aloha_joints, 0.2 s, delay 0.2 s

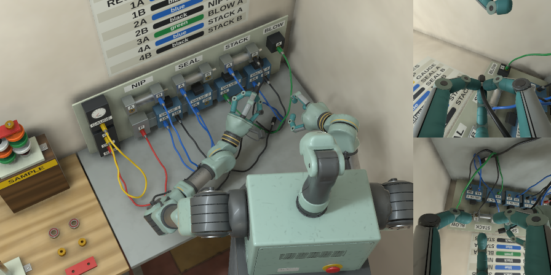R joints 13 5 -14 127 49 -99 -43, 522 -79 240, 72 40 -56, -27 91 31, 41, tips 0 -28 132, 25 15 132, -24 14 132. L joints 20 25 -51 90 47 35 11, 571 53 259, 79 -49 38, -16 -75 -65, 5, tips 0 10 133, 10 -5 133, -9 -5 133. Torso joints 510. Base. Camera -473 249 1761, 51 -2 -86, -5 -100 -1
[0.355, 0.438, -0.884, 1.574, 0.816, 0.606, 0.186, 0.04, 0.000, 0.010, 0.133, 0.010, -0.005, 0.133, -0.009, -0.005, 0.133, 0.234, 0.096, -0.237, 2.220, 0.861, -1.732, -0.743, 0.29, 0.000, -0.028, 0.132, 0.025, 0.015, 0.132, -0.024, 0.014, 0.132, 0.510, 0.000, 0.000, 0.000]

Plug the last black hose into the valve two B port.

[0.162, 0.274, -0.645, 1.619, 1.042, 0.595, -0.070, 0.00, 0.000, -0.002, 0.124, -0.007, 0.005, 0.119, 0.009, 0.005, 0.118, 0.230, 0.092, -0.239, 2.222, 0.850, -1.732, -0.739, 0.29, 0.000, -0.028, 0.132, 0.025, 0.015, 0.132, -0.025, 0.014, 0.132, 0.509, 0.000, 0.000, 0.000]
